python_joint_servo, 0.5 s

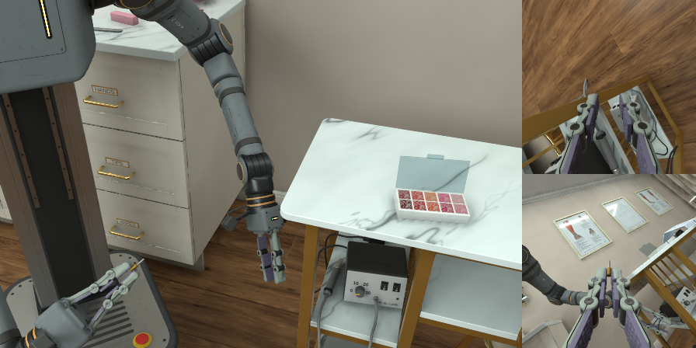R joints 22 -9 31 108 -104 101, 430 69 293, -5 86 51, 67 41 -62, 5. L joints -38 41 98 39 -24 104, 343 385 81, 55 -7 -83, -83 -19 -53, 28. Torso joints 601. Camera 1045 -8 881, -74 38 -56, 45 89 1
right.servo_j([0.375, -0.151, 0.538, 1.887, -1.810, 1.763])
right.gripper.move(0.005)
left.servo_j([-0.663, 0.708, 1.708, 0.680, -0.424, 1.822])
left.gripper.move(0.028)
torso.move(0.601)

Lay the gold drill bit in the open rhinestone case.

right.servo_j([0.374, -0.152, 0.540, 1.887, -1.810, 1.764])
right.gripper.move(0.000)
left.servo_j([-0.560, 0.729, 1.937, 1.108, -0.709, 0.885])
left.gripper.move(0.018)
